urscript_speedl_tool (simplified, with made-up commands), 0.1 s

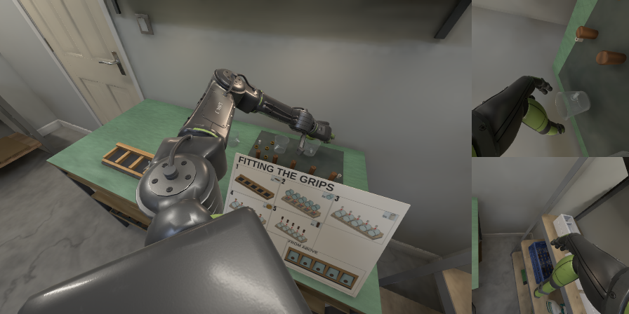R 519 110 -58, 0 100 0, 91 0 41, 96, tips 15 -12 123, 21 106 124, 4 106 125, -13 107 122, -28 104 102. L 352 501 597, 16 74 65, -97 1 23, 80, tips 15 1 124, 24 -94 125, 6 -95 125, -10 -40 66, -21 -39 60. Base. Head 66 46. Camera 615, 0 72 69, 100 0 0

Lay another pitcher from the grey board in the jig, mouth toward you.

right: speedl(in_tool([0.000, 0.000, 0.000, 0.00, 0.00, 0.00]), a=5)
right: rq_move(0)
right: set_thumb([0.000, 0.000, 0.000])
right: set_index([0.000, 0.000, 0.000])
right: set_middle([0.000, 0.000, 0.000])
right: set_ring([0.000, 0.000, 0.000])
right: set_little([0.000, 0.000, 0.000])
left: speedl(in_tool([0.003, 0.000, 0.011, 0.00, 0.00, 0.00]), a=5)
left: rq_move(41)
left: set_thumb([0.000, 0.000, 0.000])
left: set_index([0.000, 0.000, 0.000])
left: set_middle([0.000, 0.000, 0.000])
left: set_ring([0.000, 0.000, 0.000])
left: set_little([0.000, 0.000, 0.000])
set_base([0.000, 0.000, 0.00])
set_head([0.00, 0.00])
